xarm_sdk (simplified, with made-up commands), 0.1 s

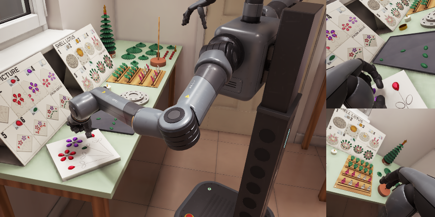R 418 -299 1096, 0 1 -100, 100 0 0, 96, tips 17 -13 122, 29 106 123, 6 107 125, -18 107 121. L 472 427 812, -3 -14 -99, -96 29 -1, 4, tips 17 -32 107, 25 -61 109, 6 -44 75, -13 -40 67. Camera -252 1021 1455, 46 -73 -50, -83 -55 3
right.set_servo_cartesian([418.2, -299.1, 1095.8, -179.8, -0.4, 89.9])
right.set_gripper_position(850)
right.move_thumb(16.9, -12.7, 121.9)
right.move_index(29.1, 106.0, 123.5)
right.move_middle(5.6, 107.0, 124.6)
right.move_ring(-18.0, 106.8, 121.1)
left.set_servo_cartesian([472.1, 427.2, 811.7, -179.2, -8.2, -106.7])
left.set_gripper_position(39)
left.move_thumb(17.1, -31.6, 107.4)
left.move_index(25.2, -61.1, 109.3)
left.move_middle(5.6, -43.8, 74.8)
left.move_ring(-13.1, -40.2, 66.7)

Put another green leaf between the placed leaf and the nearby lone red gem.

right.set_servo_cartesian([418.5, -299.0, 1095.7, -179.8, -0.4, 89.9])
right.move_thumb(16.8, -12.7, 121.9)
left.set_servo_cartesian([476.7, 420.5, 811.6, -179.2, -8.3, -107.2])
left.set_gripper_position(38)
left.move_thumb(17.1, -31.0, 108.1)
left.move_index(25.0, -61.2, 109.3)
left.move_middle(5.6, -43.9, 74.5)
left.move_ring(-13.1, -40.2, 66.8)
